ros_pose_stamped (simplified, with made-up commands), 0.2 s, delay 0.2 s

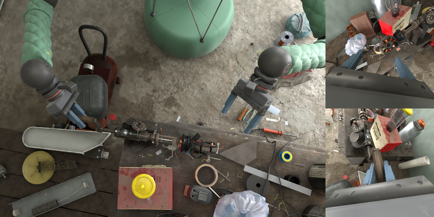R 831 -274 644, 48 60 -65, 80 2 60, 24. L 740 222 686, 74 -26 -62, -60 -67 -44, 92. Camera 927 19 1501, -21 -4 -98, -18 98 0
right_pose: {position: {x: 0.8310, y: -0.2735, z: 0.6444}, orientation: {x: 0.561, y: 0.713, z: 0.421, w: 0.002}}
right_gripper: {position: 0.0237}
left_pose: {position: {x: 0.7398, y: 0.2218, z: 0.6855}, orientation: {x: -0.805, y: 0.403, z: -0.432, w: 0.057}}
left_gripper: {position: 0.0917}

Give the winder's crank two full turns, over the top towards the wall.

right_pose: {position: {x: 0.9144, y: -0.2723, z: 0.6119}, orientation: {x: 0.560, y: 0.712, z: 0.424, w: 0.007}}
right_gripper: {position: 0.0194}
left_pose: {position: {x: 0.7505, y: 0.1685, z: 0.6630}, orientation: {x: -0.761, y: 0.498, z: -0.390, w: 0.146}}
left_gripper: {position: 0.0872}
